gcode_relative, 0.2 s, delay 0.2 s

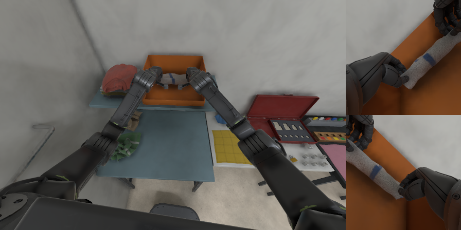R 710 -3 1206, 49 10 -87, 85 17 50, 1, tips 14 39 101, 18 52 105, 3 52 104, -10 47 102, -24 50 91. L 699 149 1205, 50 -2 -87, -87 3 -50, 6, tips 12 -32 103, 17 -50 104, 3 -51 105, -11 -46 102, -23 -48 92. Base. Head 7 50. Camera 132 10 1605, 63 8 -77, 12 -99 0

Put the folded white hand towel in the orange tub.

T1 G91 G1 X-3.8 Y-0.5 Z-2.9 A0.0 B0.5 C0.0 S0.0
T2 G91 G1 X-3.2 Y-0.1 Z-2.9 A0.5 B0.5 C0.0 S0.0
